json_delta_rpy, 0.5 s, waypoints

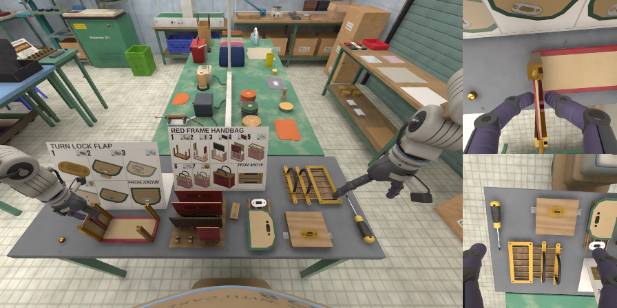R 332 -361 302, 0 0 -100, 0 100 0, 126, tips 0 -74 146, 0 74 147. L 342 496 118, 0 -2 -100, -3 -100 2, 11, tips 0 14 146, 0 -13 146. Base. Head 0 48. Camera 94 1 734, 67 0 -74, 0 -100 0

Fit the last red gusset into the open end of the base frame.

{"right": {"position": {"x": -0.2, "y": -0.3, "z": -0.2}, "rotation": {"roll": 0.0, "pitch": 0.2, "yaw": 0.0}, "thumb": {"thumb_x": 0.0, "thumb_y": 0.1, "thumb_z": 0.0}, "index": {"index_x": 0.0, "index_y": -0.1, "index_z": 0.0}}, "left": {"position": {"x": 0.0, "y": 0.0, "z": 12.0}, "grip": 0.17, "thumb": {"thumb_x": 0.0, "thumb_y": 5.2, "thumb_z": 0.0}, "index": {"index_x": 0.0, "index_y": -5.7, "index_z": 0.1}}, "base": {"forward": 0.3, "left": -0.1, "turn_left": 0.0}}
